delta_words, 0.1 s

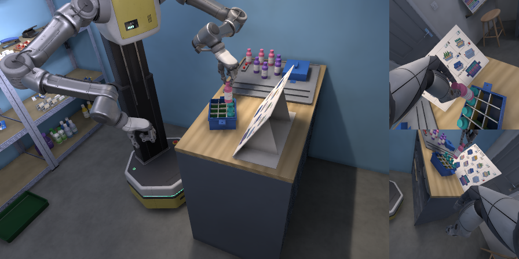R -278 719 845, 0 100 0, 93 0 37, 31, tips 13 18 134, 16 83 135, 7 47 80, -11 44 71. L 86 642 1129, 0 100 0, -71 0 70, 7, tips 16 -35 134, 16 -67 135, 7 -49 68, -11 -46 60. Base. Camera 1700, -7 62 78, 99 11 0

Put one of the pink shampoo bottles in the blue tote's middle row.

R right 0 tipaway 0t500500500i500500500m500500500r500500500 L left 28 down 16 near 19 cw 3 close 7t502475491i504524490m500500500r500501501 B500500500
